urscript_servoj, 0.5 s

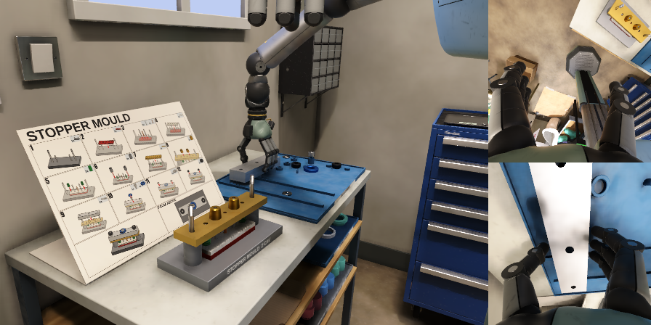R joints 81 58 -125 73 -48 10 -49, 489 -497 42, -2 6 -100, -92 38 4, 66, tips 0 -43 145, 23 41 147, 0 41 147, -23 41 147. L joints 151 50 -126 136 -74 36 -101, 372 240 446, 0 0 -100, 0 -100 0, 126, tips 0 76 145, 23 -74 147, 0 -74 147, -23 -74 147. Torso joints 928. Base. Camera 355 640 418, 15 -94 -31, -99 -15 1
servoj([1.4215, 1.0131, -2.1754, 1.2687, -0.8390, 0.1823, -0.8472]) # right
rq_move(121) # right
set_thumb([0.000, -0.043, 0.145]) # right
set_index([0.023, 0.041, 0.147]) # right
set_middle([0.000, 0.041, 0.147]) # right
set_ring([-0.023, 0.041, 0.147]) # right
servoj([2.6413, 0.8644, -2.1931, 2.3729, -1.2871, 0.6235, -1.7554]) # left
rq_move(0) # left
set_thumb([0.000, 0.076, 0.145]) # left
set_index([0.023, -0.074, 0.147]) # left
set_middle([0.000, -0.074, 0.147]) # left
set_ring([-0.023, -0.074, 0.147]) # left
set_torso([0.928])
set_base([0.000, 0.000, 0.0000])

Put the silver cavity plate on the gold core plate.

rq_move(156) # right
set_thumb([0.000, -0.034, 0.145]) # right
set_index([0.023, 0.032, 0.147]) # right
set_middle([0.000, 0.031, 0.147]) # right
set_ring([-0.023, 0.032, 0.147]) # right
set_base([0.000, 0.000, 0.0005])
